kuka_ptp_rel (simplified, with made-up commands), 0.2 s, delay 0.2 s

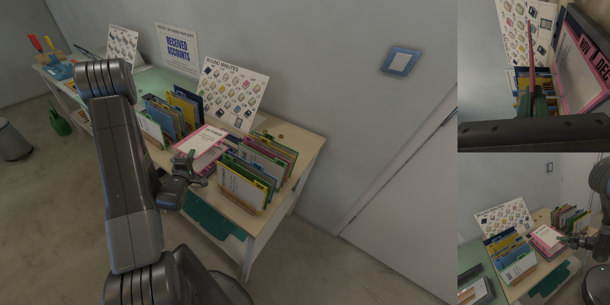R joints 27 60 121 27 -87 -96, 402 -351 884, 59 -80 -6, -12 -1 -99, 3. Torso joints 419. Base. Head -44 45. Camera -110 -58 1462, 50 -49 -71, -70 -72 0

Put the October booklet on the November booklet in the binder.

PTP_REL {A1 -0.03, A2 0.92, A3 -0.32, A4 0.02, A5 -0.54, A6 0.27}
GRIP(0.2)
